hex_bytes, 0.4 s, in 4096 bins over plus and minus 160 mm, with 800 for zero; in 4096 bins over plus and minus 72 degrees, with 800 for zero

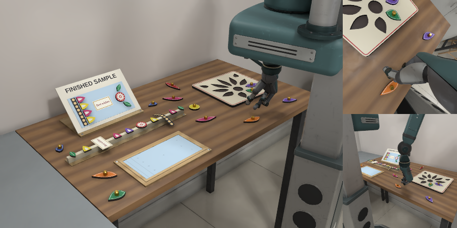R 299 634 1201, -46 80 -38, 61 60 52, 0, tips 56 47 115, 20 45 119, 5 40 64. Base. Camera 671, 0 48 88, 100 0 0

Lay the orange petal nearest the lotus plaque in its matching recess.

6F075F8BB7FF789756FFF800800800800800800800800800800800800
